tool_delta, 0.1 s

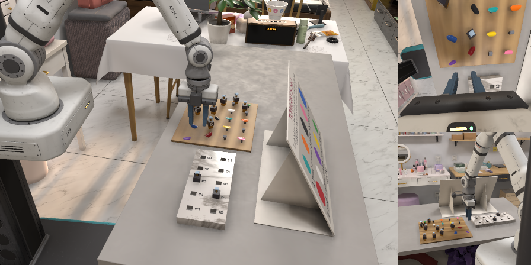R 5 606 934, 0 100 0, 98 0 -19, 31. Base. Camera 699, 1 57 82, 100 -1 0

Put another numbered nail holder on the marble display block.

R567488500500501501500 B500500500
